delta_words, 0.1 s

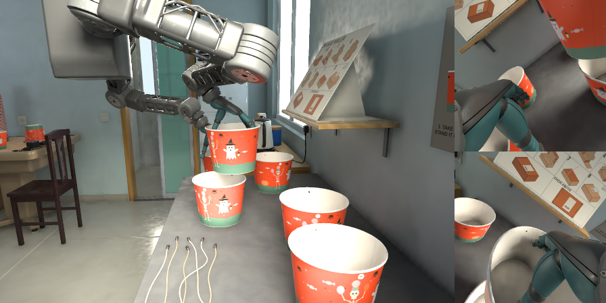R 10 169 1009, 0 100 0, 100 0 1, 96, tips 15 -21 119, 24 118 119, 5 128 120, -15 125 114. L -50 286 1227, 0 100 1, -100 0 3, 96, tips 15 13 123, 21 -106 124, 4 -107 125, -13 -107 121. Base. Camera 453, -1 21 98, 100 2 0

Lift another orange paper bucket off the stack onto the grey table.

R right 57 down 2 away 11 ccw 12t502491496i499499501m500504498r499504497 L right 1 up 1 near 49 cw 10t499501500i500499500m500500500r500500500 B500500500
